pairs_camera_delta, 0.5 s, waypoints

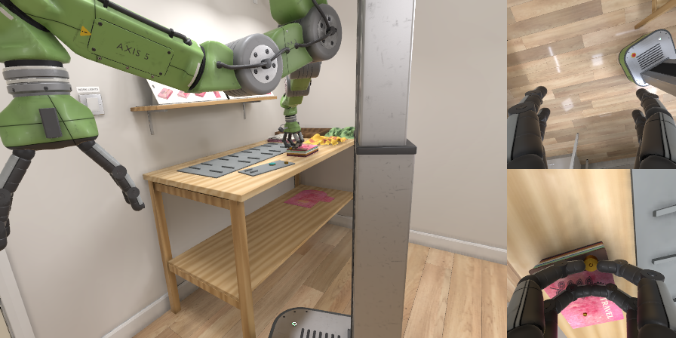R 222 -113 1494, 15 94 32, -61 -16 77, 14, tips 19 -15 130, 18 15 131, -18 5 129, -18 -5 130. L -233 59 354, 7 96 25, 79 -21 57, 126, tips 18 74 147, 18 -74 147, -18 -74 147, -18 74 147. Base. Camera 324, -7 -96 -25

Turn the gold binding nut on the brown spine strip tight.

R: position x=+2 y=+1 z=-4 rotation rx=+0.8 ry=+11.7 rz=+3.0 grip=-14 thumb thumb_x=-1 thumb_y=+18 thumb_z=-12 index index_x=+0 index_y=-29 index_z=-21 middle middle_x=+0 middle_y=-25 middle_z=-19 ring ring_x=+0 ring_y=+24 ring_z=-21 | L: position x=+1 y=+0 z=+0 rotation rx=+0.1 ry=+0.0 rz=+0.0 | base forward=+0 left=+0 turn_left=+0.0
